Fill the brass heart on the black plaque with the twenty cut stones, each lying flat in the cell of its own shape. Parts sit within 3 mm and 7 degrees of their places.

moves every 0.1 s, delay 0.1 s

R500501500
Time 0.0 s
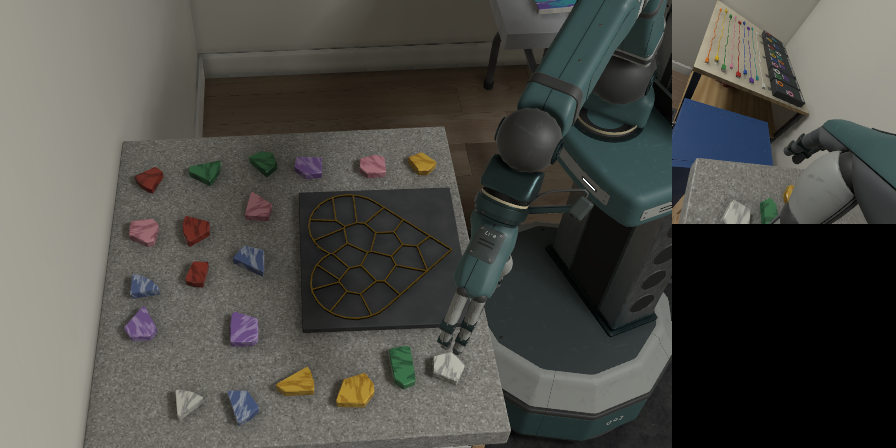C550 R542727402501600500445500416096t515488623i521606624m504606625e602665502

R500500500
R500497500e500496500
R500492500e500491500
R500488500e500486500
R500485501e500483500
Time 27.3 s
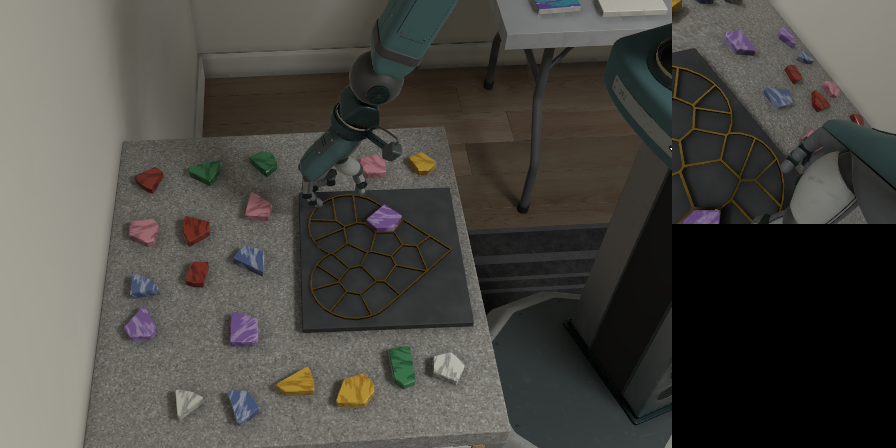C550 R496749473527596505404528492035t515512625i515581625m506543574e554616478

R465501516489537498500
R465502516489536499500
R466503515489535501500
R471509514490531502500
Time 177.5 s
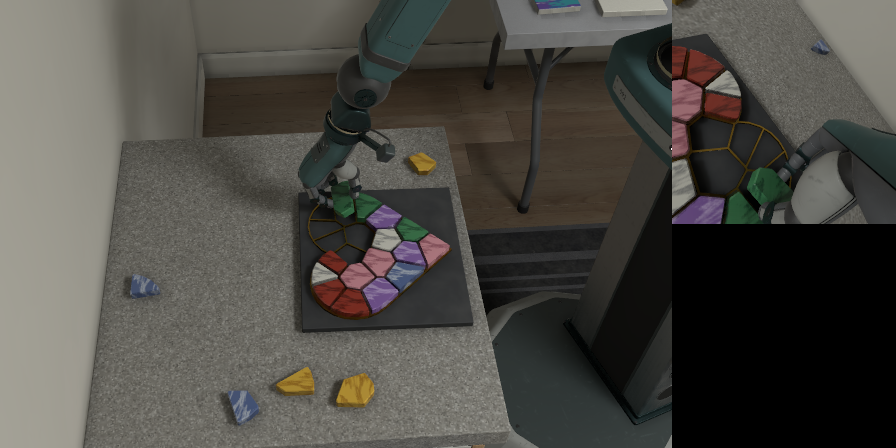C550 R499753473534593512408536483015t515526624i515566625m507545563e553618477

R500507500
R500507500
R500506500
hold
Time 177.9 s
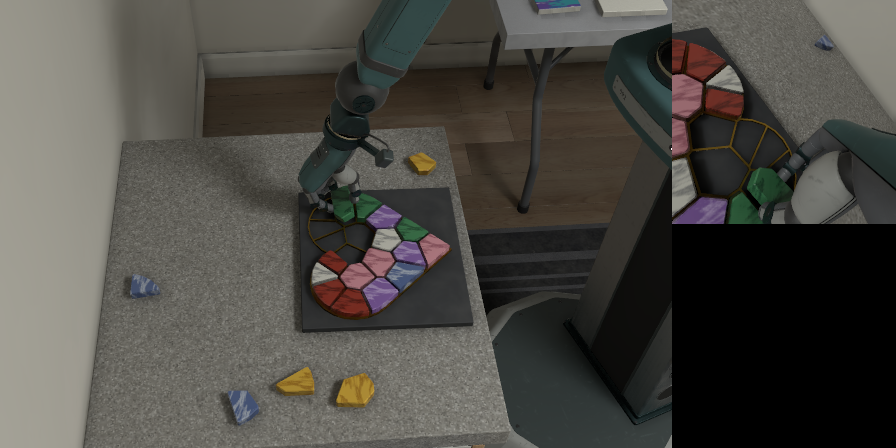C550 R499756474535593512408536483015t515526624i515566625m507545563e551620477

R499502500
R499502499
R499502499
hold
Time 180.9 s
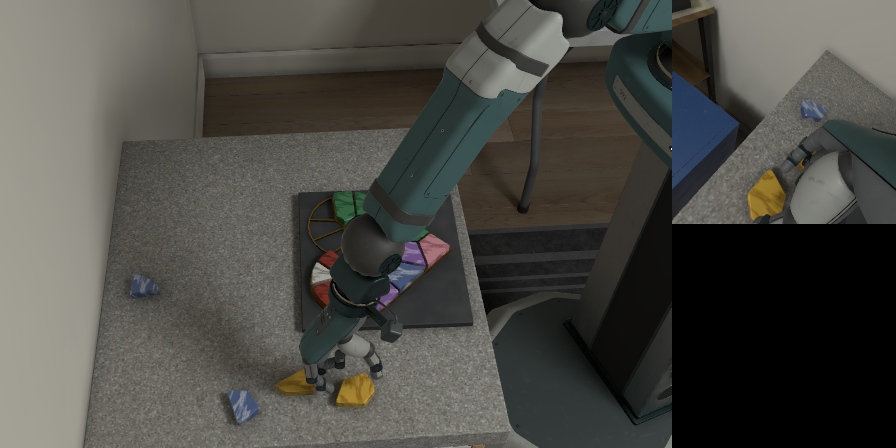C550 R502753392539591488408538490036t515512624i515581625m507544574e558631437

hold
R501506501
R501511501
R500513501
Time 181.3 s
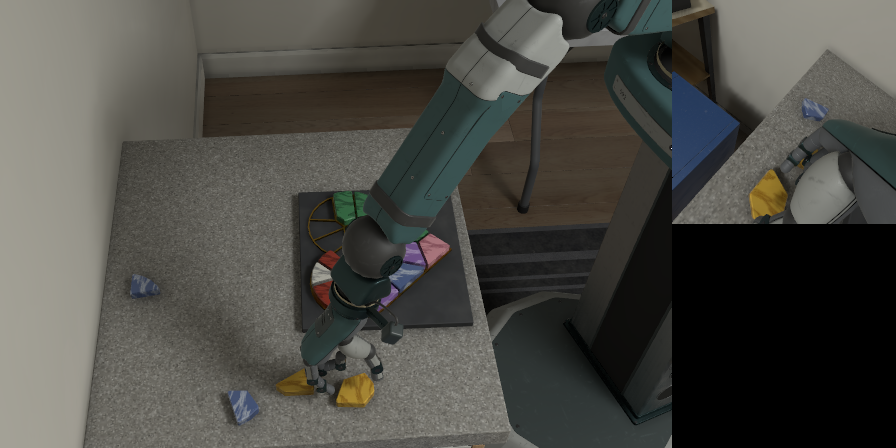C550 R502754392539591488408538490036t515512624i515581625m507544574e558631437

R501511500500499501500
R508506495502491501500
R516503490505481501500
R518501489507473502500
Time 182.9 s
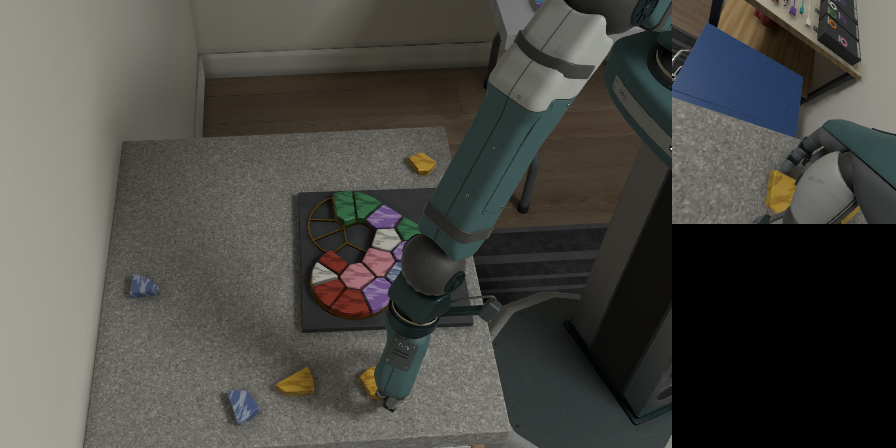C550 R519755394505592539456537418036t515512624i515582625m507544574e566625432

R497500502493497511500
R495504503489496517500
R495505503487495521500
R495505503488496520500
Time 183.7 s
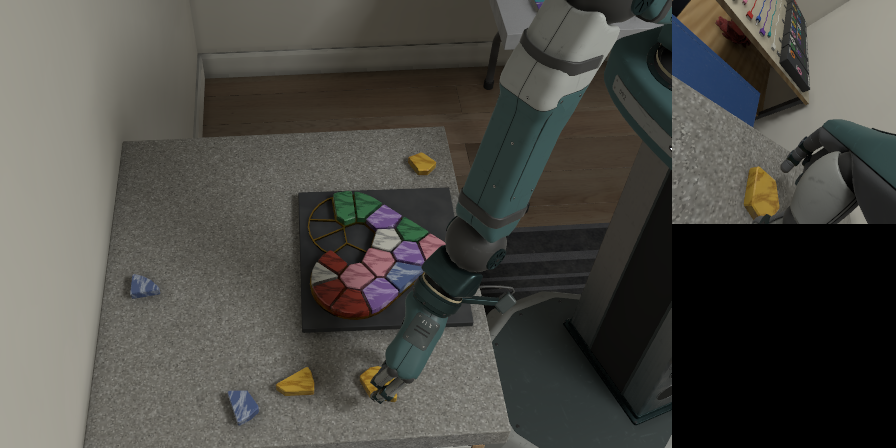C550 R515756395468593516456500410036t515512624i515582625m507544574e566623434

R500501500
R500502500500499501500t500505500i500495500
R499508500502493507500
R498514500505488512500t500505500i500495500
R498515500504490510500t500504500i500495500
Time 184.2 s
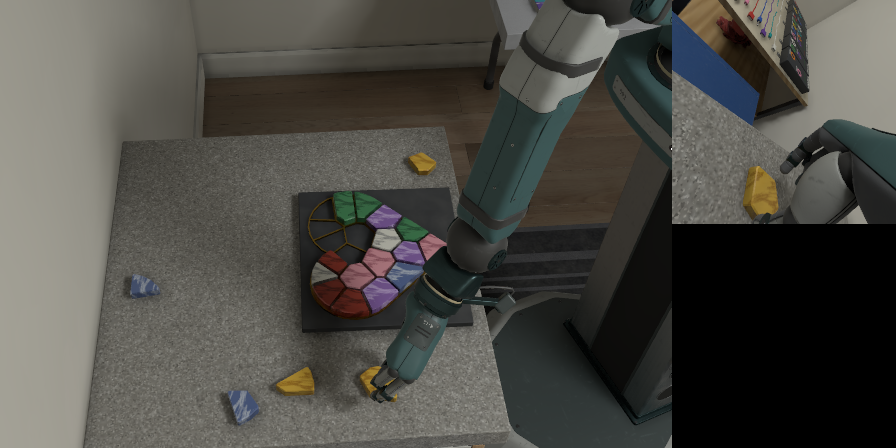C550 R514756395464592516459500409031t515515624i515578625m507544574e565624433

R498512499t500504500i500495500
R500507500t500504500i500495500
Rt500499500i500499500
R501502500t500503499i501496499
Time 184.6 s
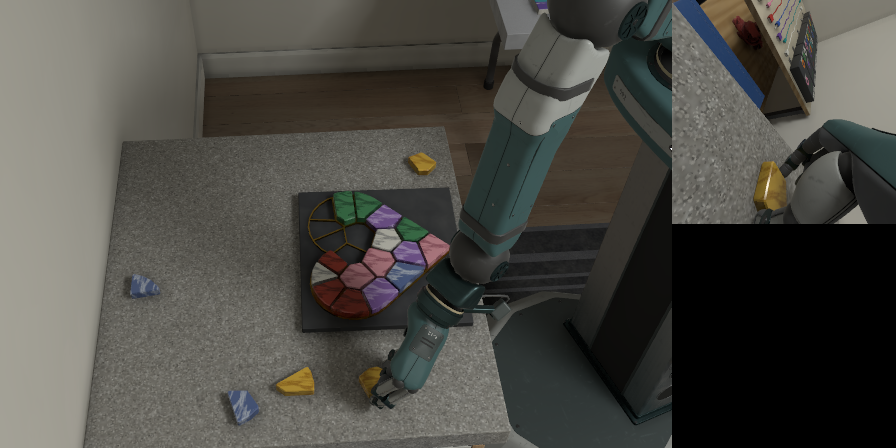C550 R513761395454588515467500405026t515518625i515574626m507544574e563629431

R500502500t500507499i501492499m500500497
R499502500499503496500t501511498i501490498
R498501500497507493500m500500497
R497501500496511490500t502511498i501490498m500500497
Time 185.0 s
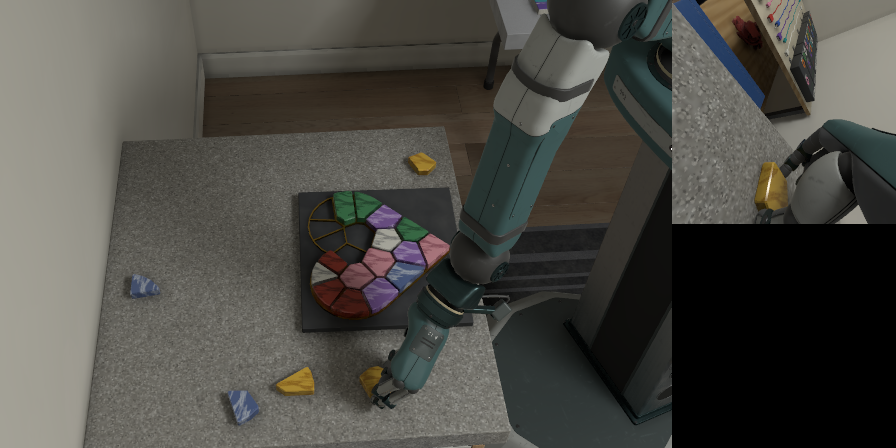C550 R513761395456589516466500406024t515519624i515572625m507544572e563629431

R497500500495513489500m500500497
R497500500495512490500m500500497
R498499500496510492500m500500497
R499493500497506495500
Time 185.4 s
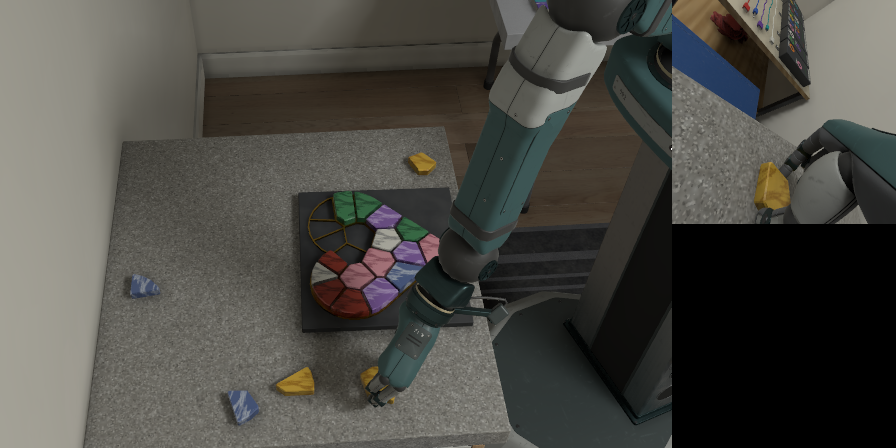C550 R513761395472595515451500413024t515519624i515572625m507544569e563628433

R499484503m500500497
R498475515502501500500
R497471529505500500500m500500497
R495480543507500500500
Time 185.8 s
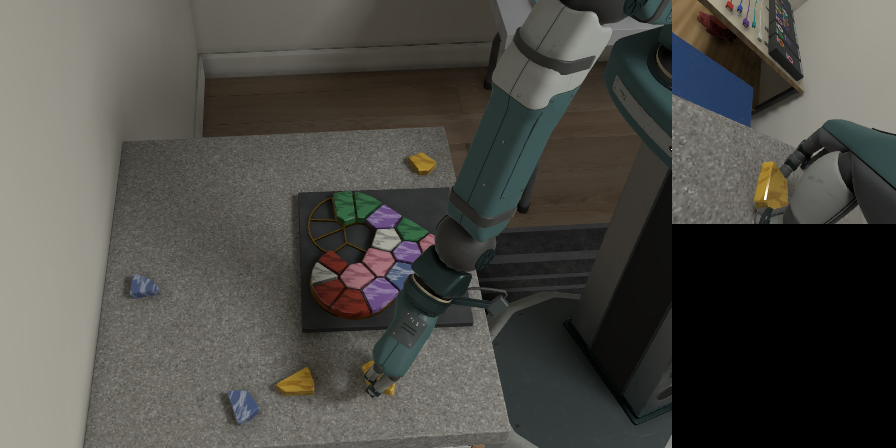C550 R513755397477596516446501416024t516519624i515572625m507544565e565622435

R494493553508501500500
R493501558508501500500t500510498m500501499
R493501558509502499500
R493501559509502499500
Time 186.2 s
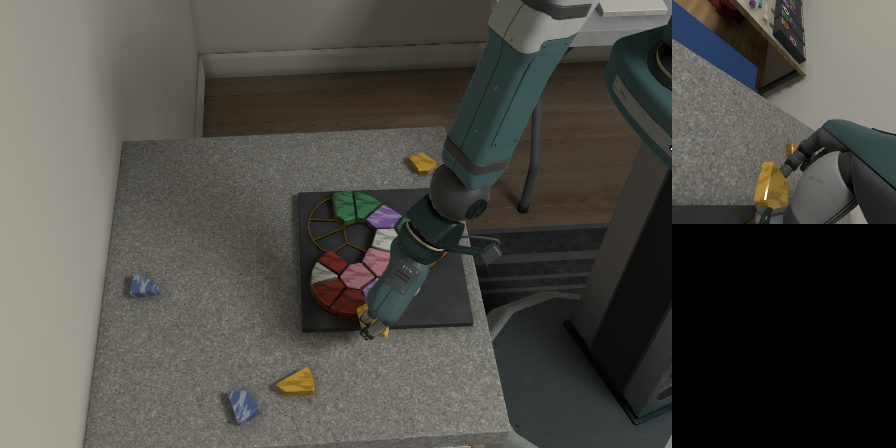C550 R511749417477594526445509417024t516519624i515572625m507544563e564615446

R492501559508502498500
R492502559508503498500
R492502558507503498500
R494505551506503497500
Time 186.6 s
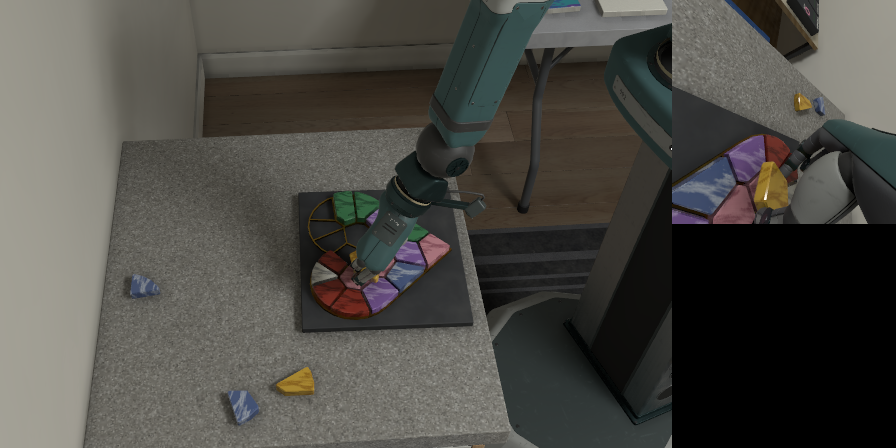C550 R509749442480591537443520421024t516519624i515572625m507545563e561612457

R495507541505503497500
R496506524
R498503510
hold
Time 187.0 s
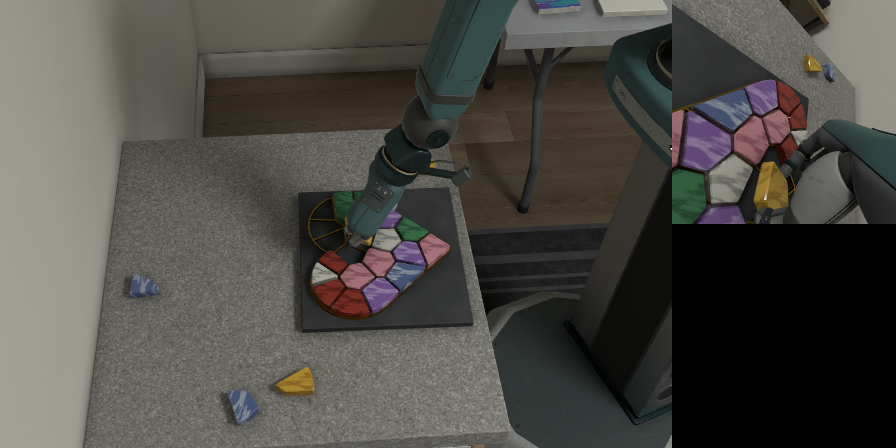C550 R507751458485589544441527424024t516519624i515572625m507545563e558613465

hold
hold
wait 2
R500500501
hold
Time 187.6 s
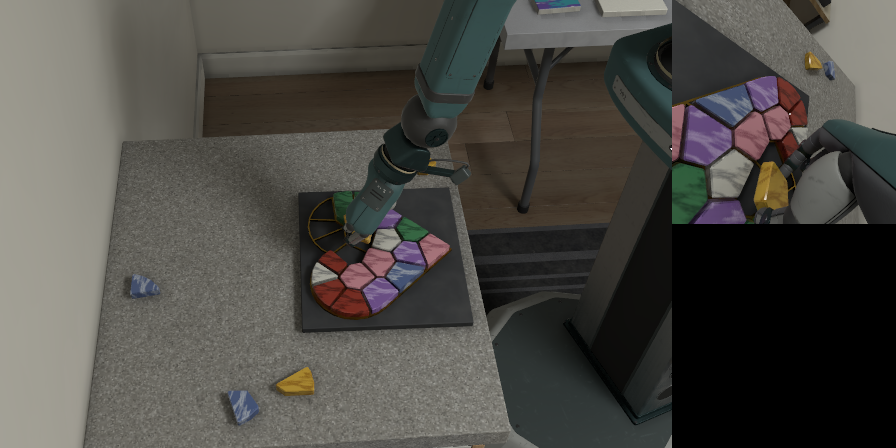C550 R507751459485588544440527424024t516519624i515572625m507545563e558613465

hold
hold
R500504501500500501500
R500506501500500502500
R500508501500500502500
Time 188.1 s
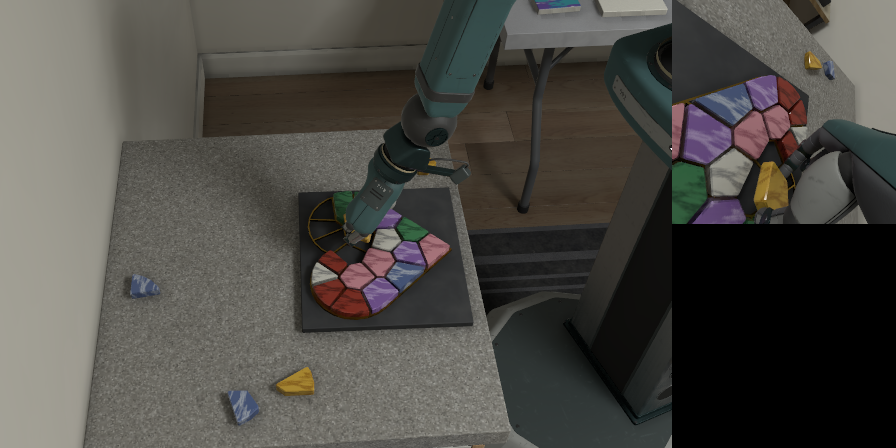C550 R507751459484588544440527424024t516519624i515572625m507545563e558613465

R500508500
R500508500
R500507500
R499505500
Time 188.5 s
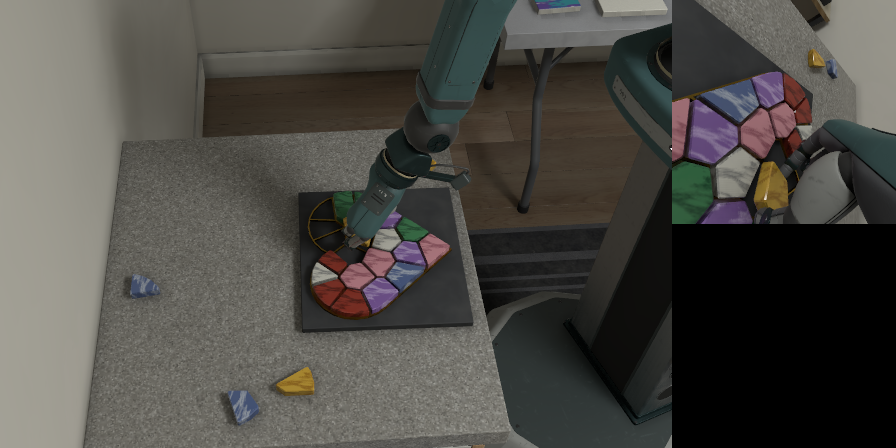C550 R507754459483588544440526424024t516519624i515572625m507545563e556616465

R499504500
R499503499
R499503499
hold
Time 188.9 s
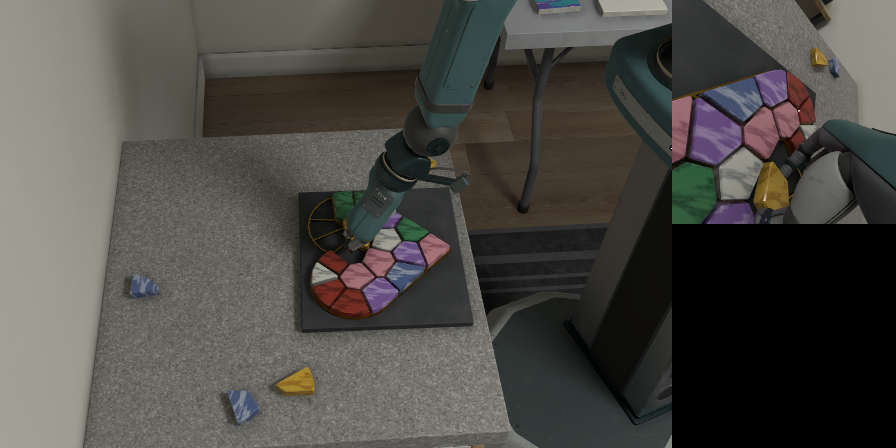C550 R507756459483588544440526424025t516519624i515572625m507545563e555617465

hold
hold
Rt500506500i501496500
R499501500t501500500i500499500
R499500500t500498500i500502500
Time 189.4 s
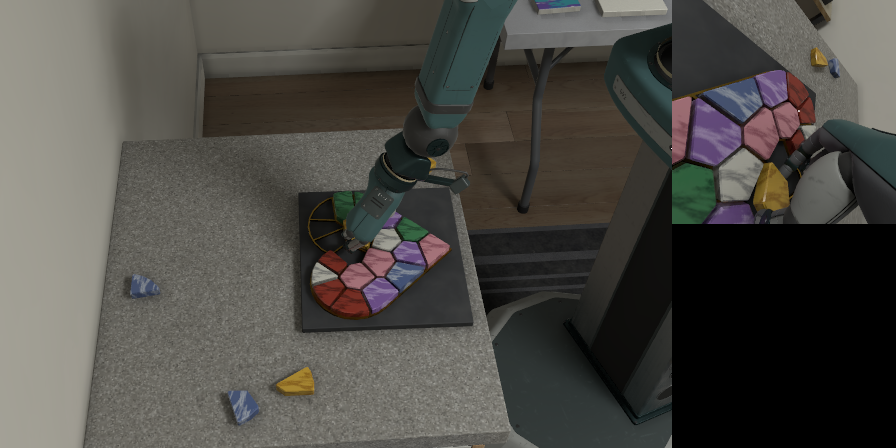C550 R507756459483588544440526424025t516518624i515571625m507545563e555617465

R499498500t500496500i500504500
R500493500t499495500i500508500m500499503
R500488500i500508500m500499506
R500485500t500499500i500505500
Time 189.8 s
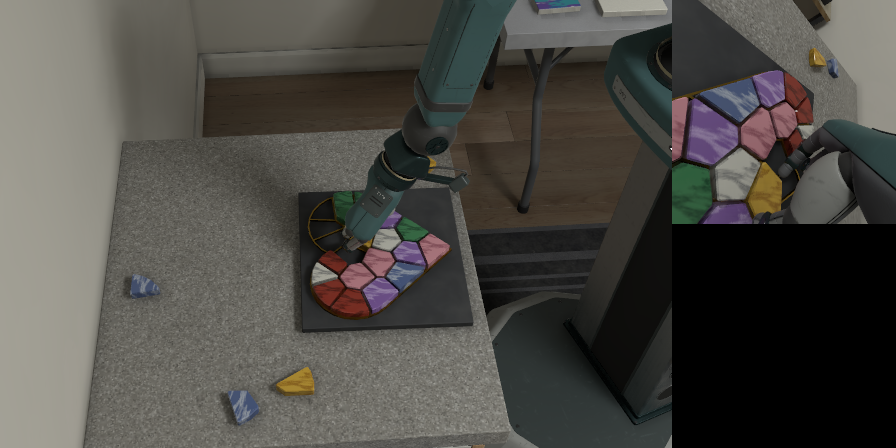C550 R506754459483588544440526424031t516514624i515575625m507545563e556616465

R501486502499502499500t500501500m500500506
R505492509496510498500m499500506
R509499519492519496500
R514504528489528496500
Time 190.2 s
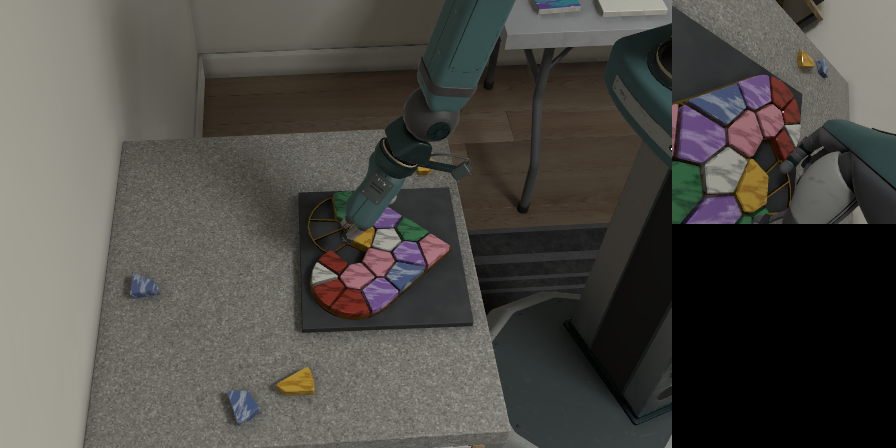C550 R507749460486589543436525427034t516513624i515580625m507544571e559611467

R518506535486535496500
R520505539485538498500m500500501
R521504540485538500500
R522503540485538502500
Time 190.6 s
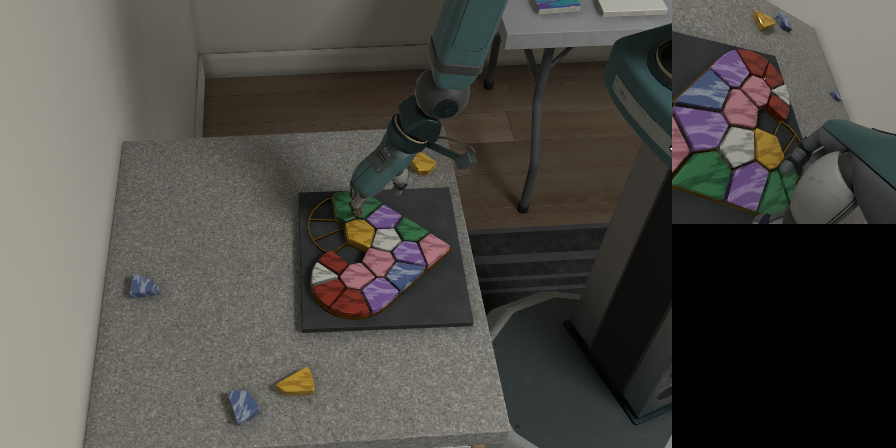C550 R515751472507596526410518460034t516513624i515580625m506544574e559610475

R522502539485538504500
R523501539485538506500
R523502539485538508500
R524509539485538510500
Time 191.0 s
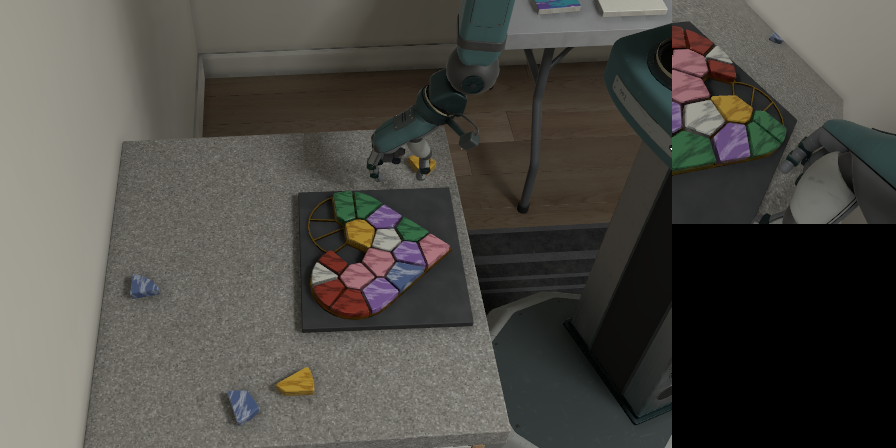C550 R524751487509600499401509511034t516513624i515580625m506544574e560609486

R524514537486536511500
R522514532488531511500
R518509524492523510500
R511505514496513507500
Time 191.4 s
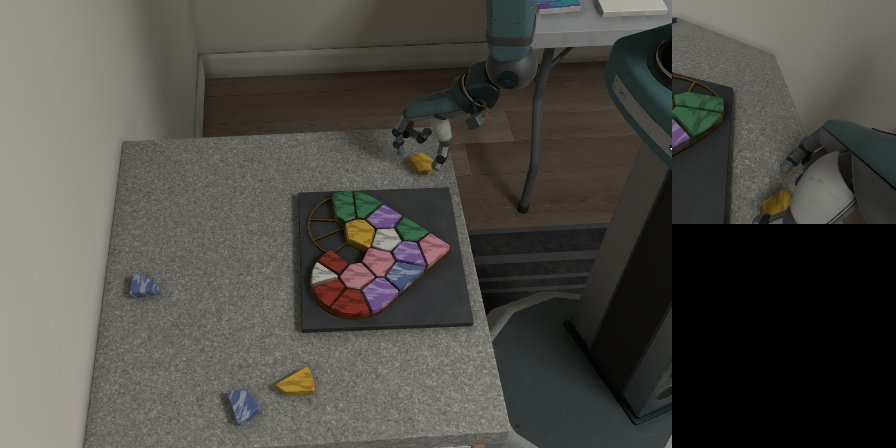C550 R533755500488597479418502558034t516513624i515580625m506544574e557617500

hold
hold
hold
R500507501t500505500i500495500
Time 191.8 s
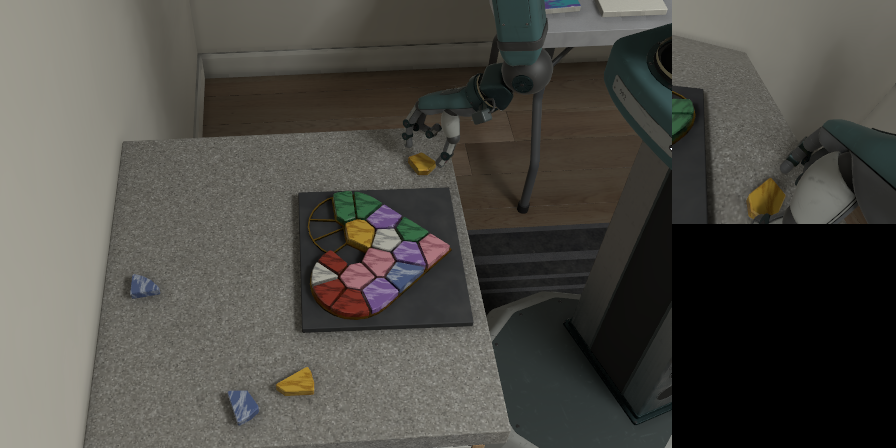C550 R536756503479595477425499567034t516513624i515580625m506544574e555621504

R500513501500500499500
R500514501
R500512500t500504500i500496500
Rt500504500i500496500
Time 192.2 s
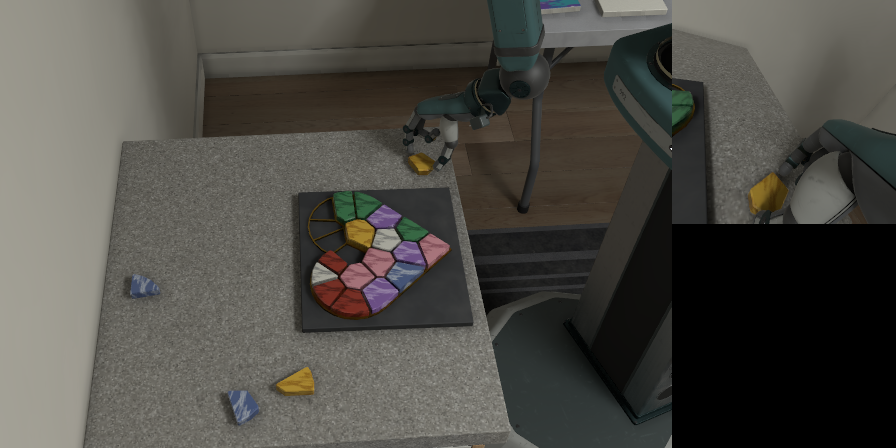C550 R536759504480595477425500567028t516517624i515576625m506544574e554624505

R500503500i500496500
Rt500504500i500496500
Rt500502500i500498500
R500500500t500506499i501494499m500500497
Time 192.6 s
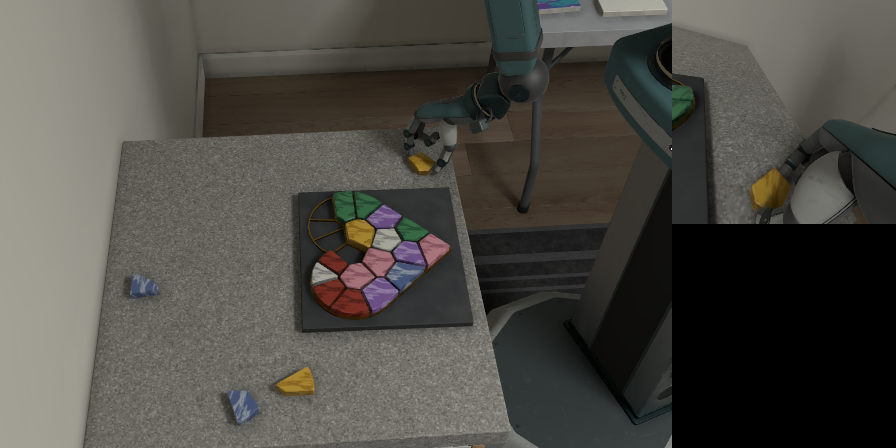C550 R536761504480595477425500567024t516520624i515573625m506544574e553626505

R500498500t500509498i501490498
R500493500m500500497
R498486498t500510498i500490498m500500497
R490476486498497499500m500500497
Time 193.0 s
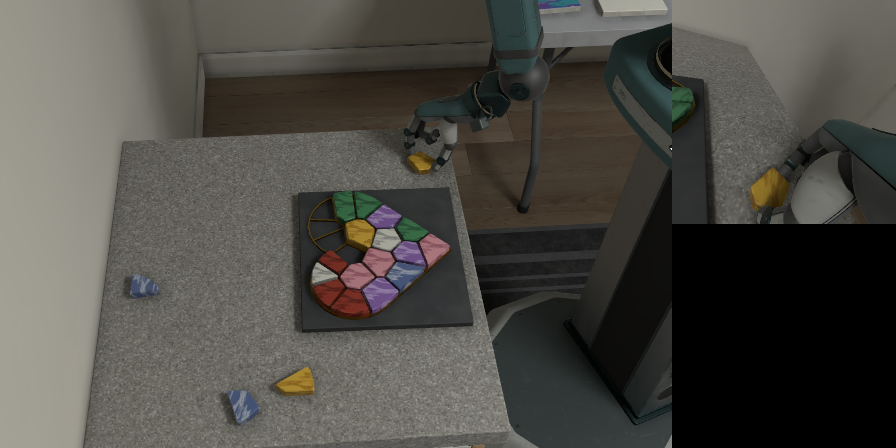C550 R536759504480595477425500567022t515521624i516572625m506544571e554624505

R480472471496494497500m500500497
R470481457494491494500m500500497
R464493447494490493500
R461500442494490492500m501500497
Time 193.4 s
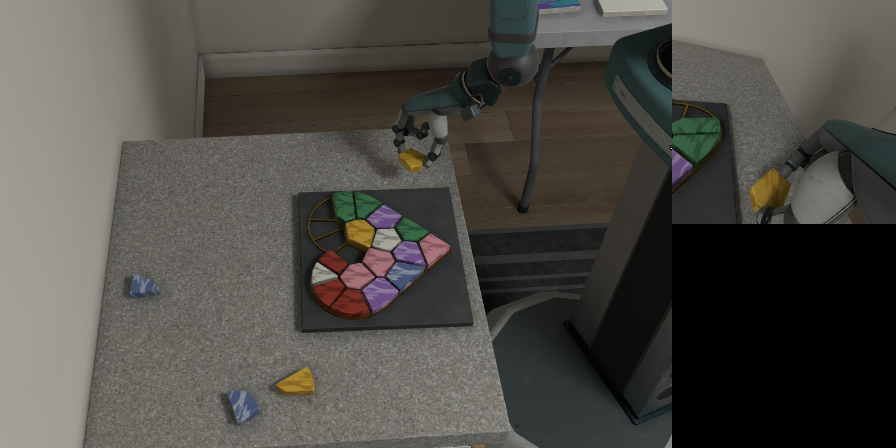C550 R529750493486595471421506561021t515521624i515572625m506544568e559612494

R460501441494491491500
R460501441495492491500m500500497
R462501442497492491500
R467504449498494492500
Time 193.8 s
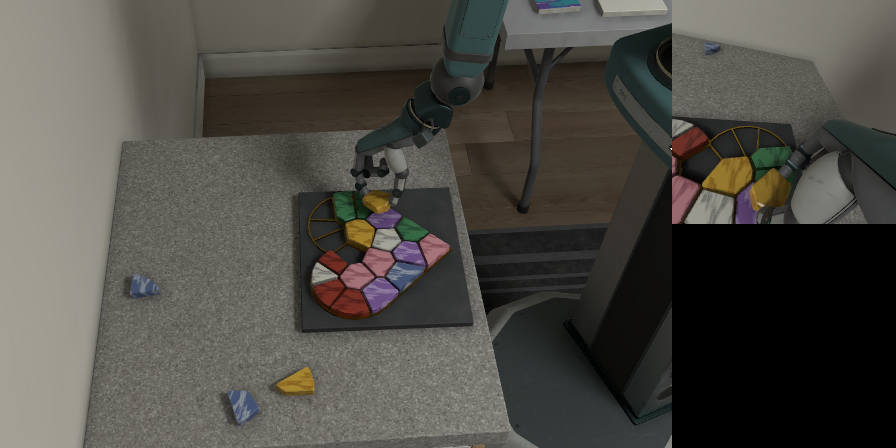C550 R512749470502593463415521548021t515521624i515572625m507544565e558611479

R474507459498496493500m500501499
R485506476499498496500
hold
hold
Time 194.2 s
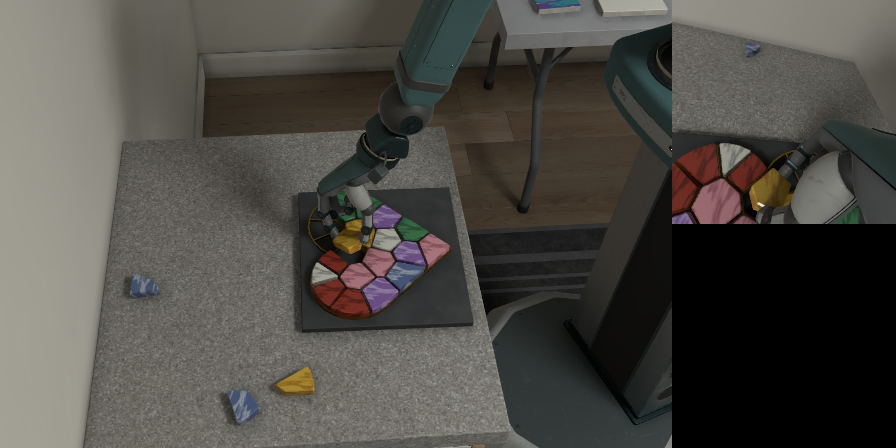C550 R502751453514591461415531542022t515521624i515572625m506544563e556615470

hold
hold
hold
R502503500498504501500
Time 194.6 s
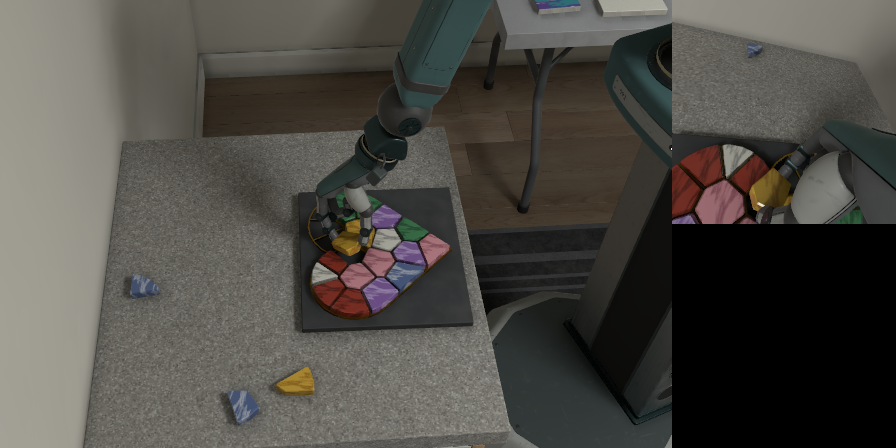C550 R502751453514591461415531542022t515521624i515572625m506545563e556615469

R504506501496507502500
R504508501497506502500
R501509500
R500508500
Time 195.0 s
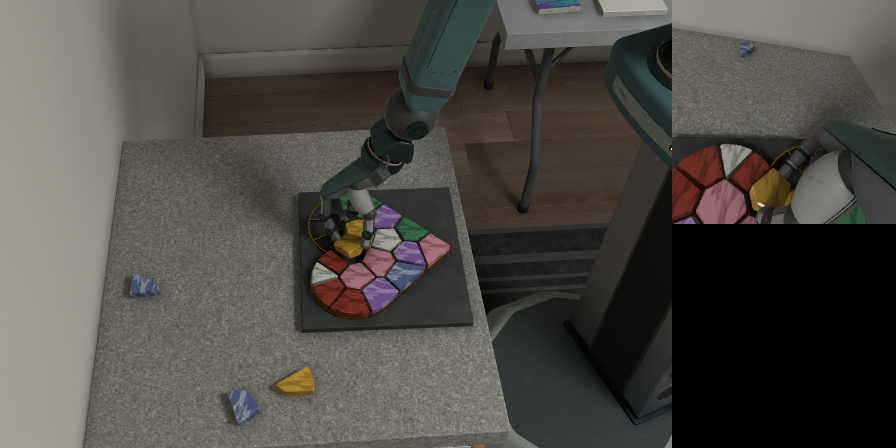C550 R503753453509590457417531547022t515521624i515572625m506545563e555616469

R500507500
R499505501
R499504501
R498503501
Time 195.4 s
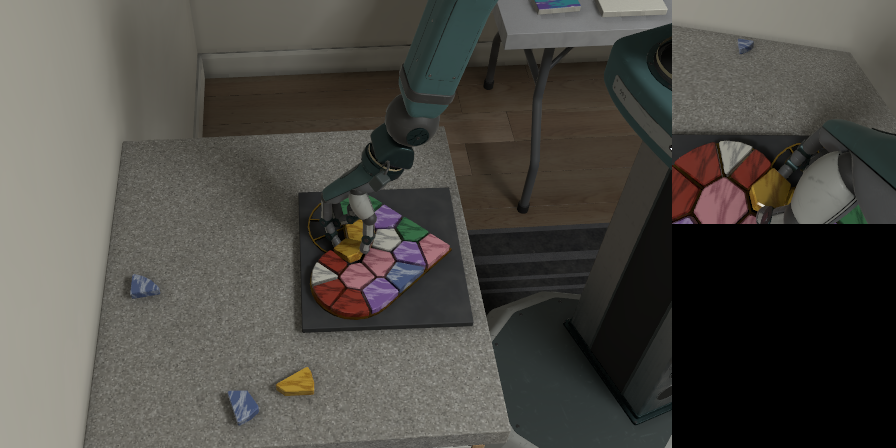C550 R503755453509590457417531547022t515521624i515572625m506545563e553618469

R498502501
hold
hold
Rt501505499i501496499
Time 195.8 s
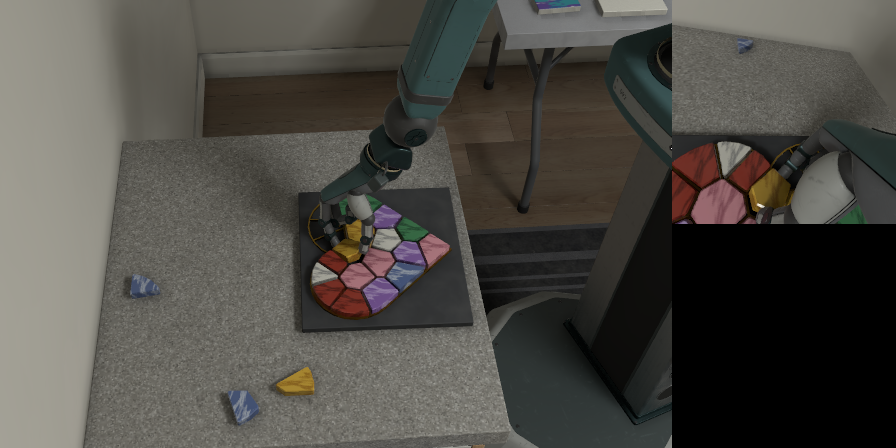C550 R502756453509590457417531547022t515521624i515571625m506545563e553619469

Rt500501500i500501500
R500499501t500498500i500502500
R500497501t500496500i500504500
R500493500t500496500i500504500
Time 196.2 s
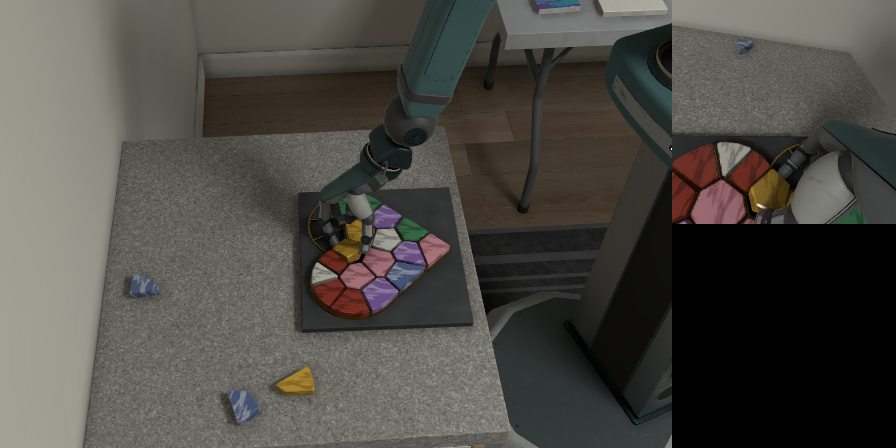C550 R502755453509590457417530547025t514519624i515573625m506545563e553619469

R500489500t500497500i500504500m500500501
R500486500i500503500m500499505
R498485497500499500500m500498507
R491492484502492501500m500498508
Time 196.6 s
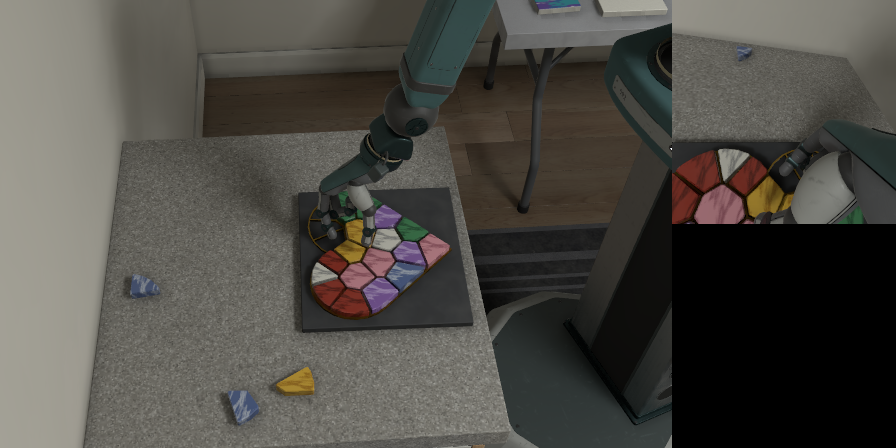C550 R502750453509590457417530547030t514516624i515577625m506544566e556615470

R482500468505483502500t501500500i500501500m500500506
R473505452507475504500m500501504
R469506442509471505500
R467505437509469507500
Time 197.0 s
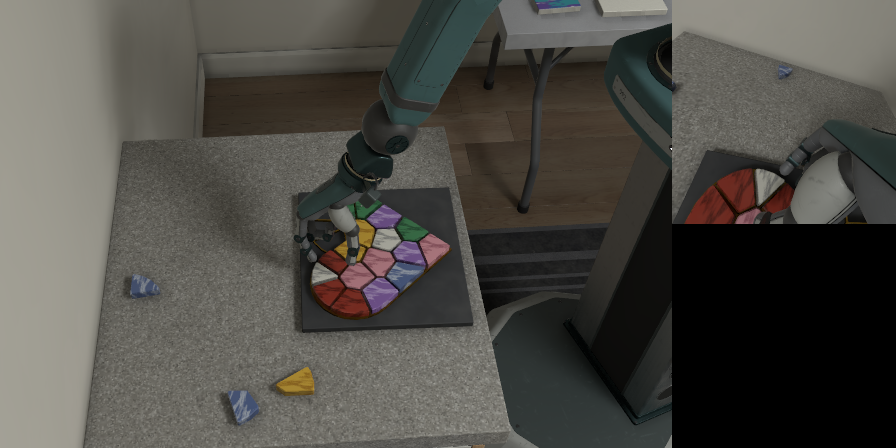C550 R493750439515593468406524525030t515516624i515578625m506543573e555617464

R467505436509469508500m500500501
R467507435509470509500
R468509435509470510500
R469509435508471512500
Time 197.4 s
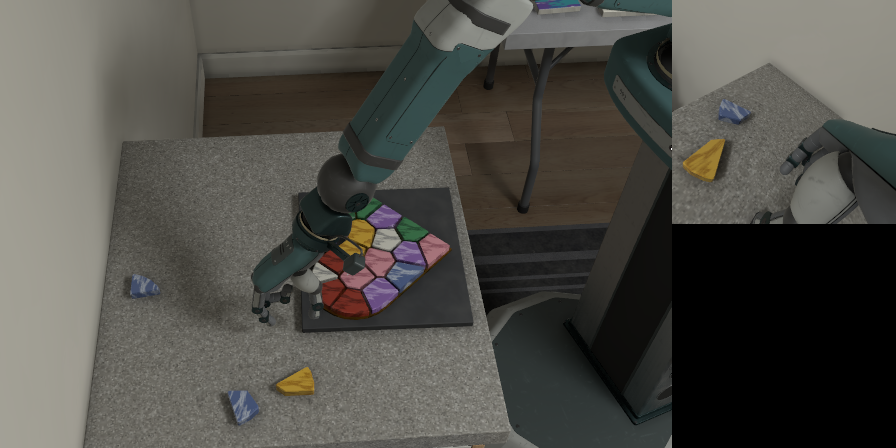C550 R479752414515598488402513484030t515516624i515578625m506543574e552629451

R470508437508473512500
R474506446507477512500
R480505457505482510500
R489504475502490507500
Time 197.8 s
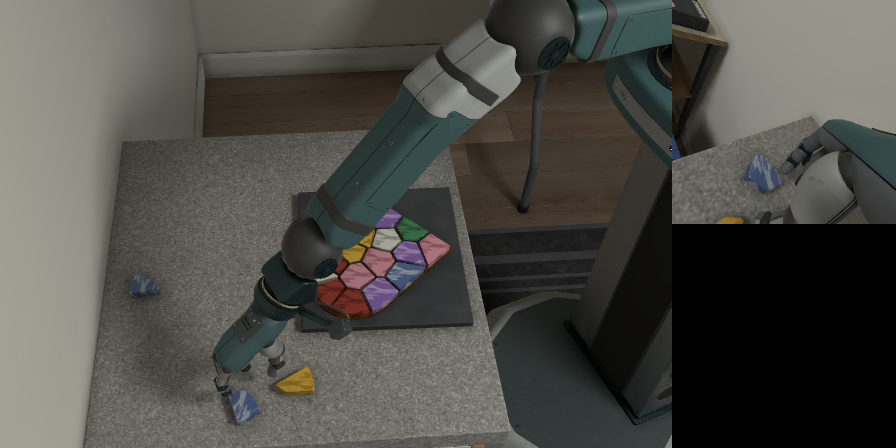C550 R467755391502600503413503450030t515516624i515578625m506543574e550646441

hold
R499501498
R500501500500500500500
hold
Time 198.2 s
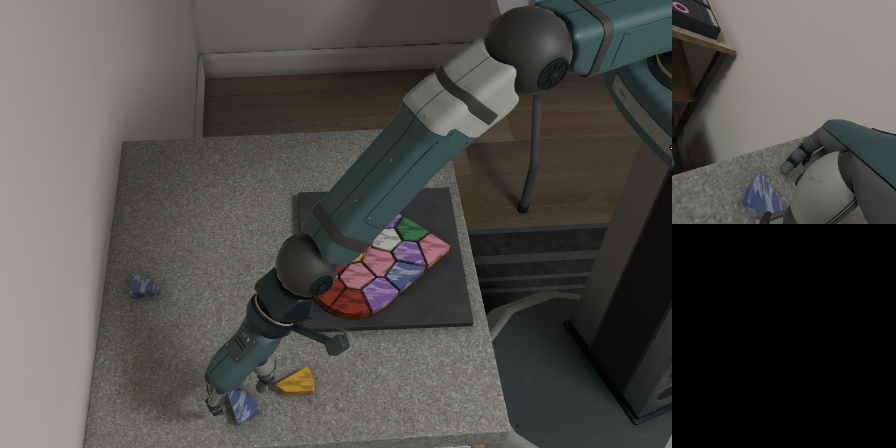C550 R465755387497600504416500446030t515516624i515578625m506543574e550651438

hold
R500504500t500505500i500495500
R501507500
R501510500
R500511500t500504500i500496500
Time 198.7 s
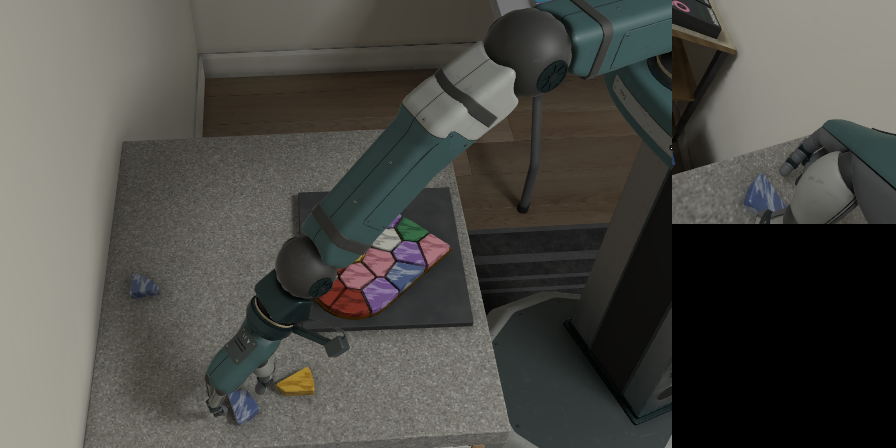C550 R465757387497600504416500445026t515519624i515575625m506543574e550652438

R500510500i500496500
R500508500t500503500
R500505500t500503500i500496500
Rt500503500
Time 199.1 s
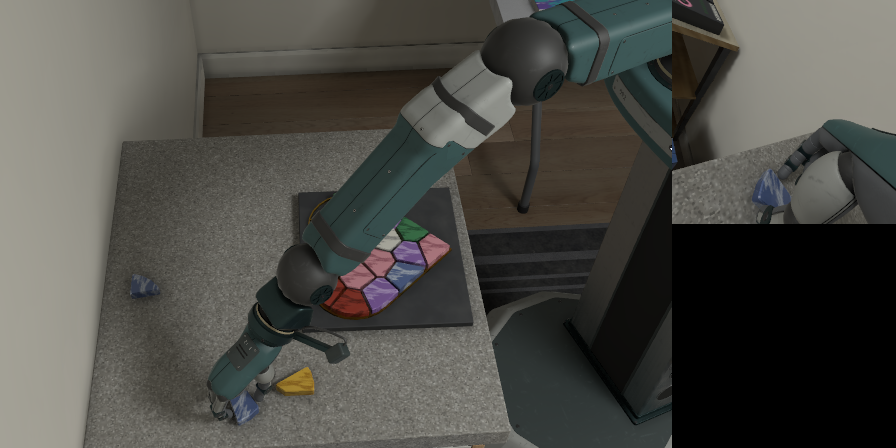C550 R465760387497600504416500445020t515522624i515571625m506543574e550655438

Rt500504500i500497500
R500501501499501500500t500499500i500496500
R499502501497505498500t500502500i501498500
R499502501493511496500t500505499i501494499m500500498
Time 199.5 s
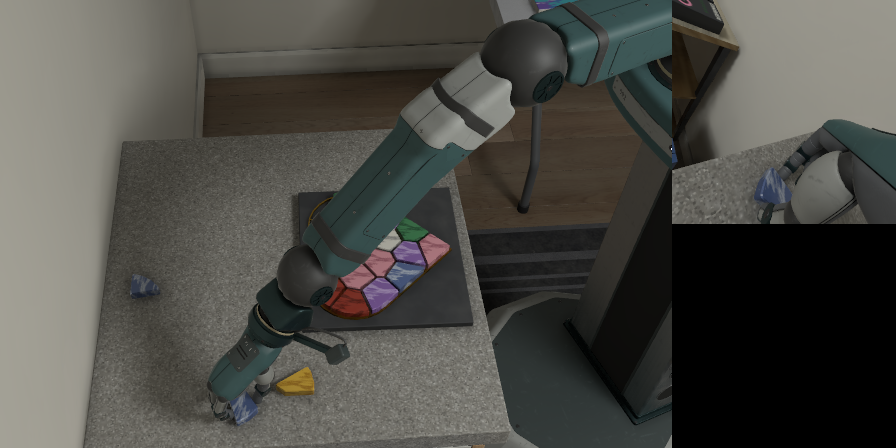C550 R465761387497600504416500446017t515524624i515569625m506543574e550655438

R499502502489517495500t500511498i501492498m500500497
R498501503486520494500t501510498m500500497
R499501504485521495500t501511498i501491498m500500497
R499502504484521496500i501490498m500500497
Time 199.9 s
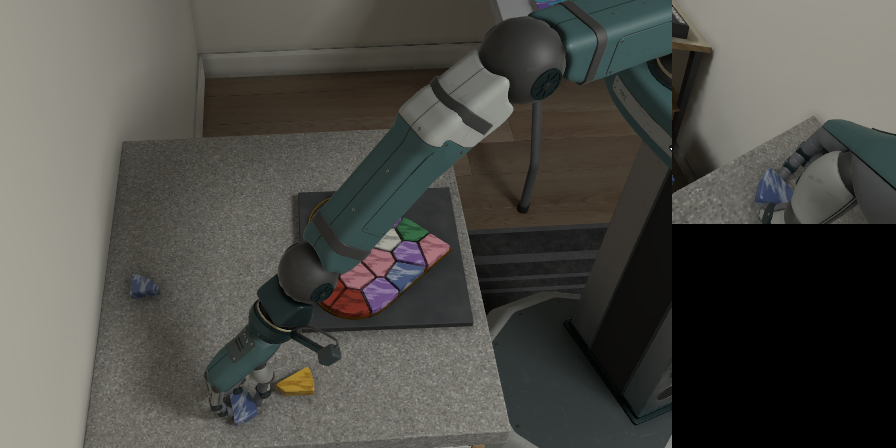C550 R465761387503599490406500465015t515525624i515567625m506544572e549655439

R500502504483521497500m500500497
R500502504482520497500m500500497
R501502503481519499500
R501503503481518500500t502510498m500500497
